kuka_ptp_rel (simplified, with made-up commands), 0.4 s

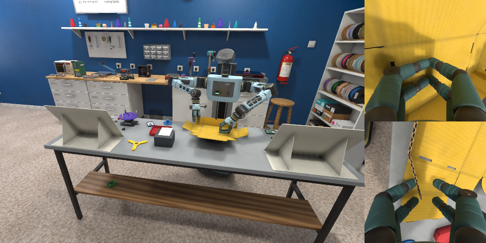R joints 105 56 -110 122 78 -64 46, 476 -163 50, 34 14 -93, 86 35 37, 27, tips 19 -22 132, 19 21 131, -19 20 131, -19 -20 131. L joints 102 32 -120 86 132 -46 122, 526 54 10, 1 -53 -85, 1 -85 53, 0, tips 19 11 131, 19 -1 125, -19 0 124, -19 11 131. Torso joints 543. Base. Camera 1760 105 637, -87 -26 -42, -30 96 2

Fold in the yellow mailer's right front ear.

R: PTP_REL {A1 -2.61, A2 -4.94, A3 2.87, A4 -8.25, A5 8.36, A6 3.00, A7 -21.71}
R: GRIP(24.1)
R: SET_thumb({thumb_x 0.2, thumb_y 1.2, thumb_z -0.9})
L: PTP_REL {A1 0.03, A2 0.03, A3 -0.02, A4 0.07, A5 -0.02, A6 0.03, A7 0.03}
